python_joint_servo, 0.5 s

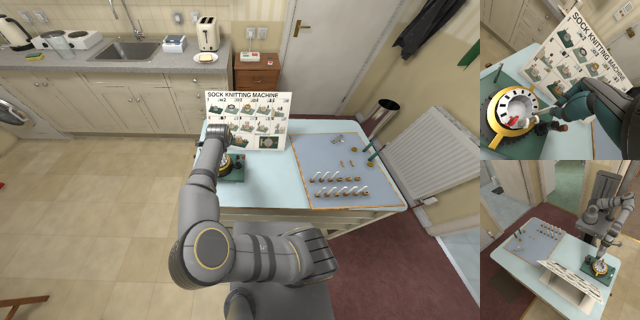R joints -104 58 -90 110 56 43 6, 454 231 167, -1 0 -100, 99 -14 -1, 0, tips 13 33 105, 14 43 105, 5 38 52. Torso joints 535. Base. Camera 12 161 698, 59 1 -81, 2 -100 0
arm.servo_j([-1.813, 1.015, -1.575, 1.926, 0.976, 0.756, 0.108])
arm.gripper.move(0.000)
arm.move_thumb(0.013, 0.033, 0.105)
arm.move_index(0.014, 0.043, 0.105)
arm.move_middle(0.005, 0.038, 0.052)
torso.move(0.535)
base.move(0.000, 0.000, 0.000)

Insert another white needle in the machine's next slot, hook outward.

arm.servo_j([-1.810, 1.018, -1.560, 1.934, 0.986, 0.740, 0.106])
arm.move_thumb(0.015, 0.043, 0.101)
arm.move_index(0.014, 0.039, 0.103)
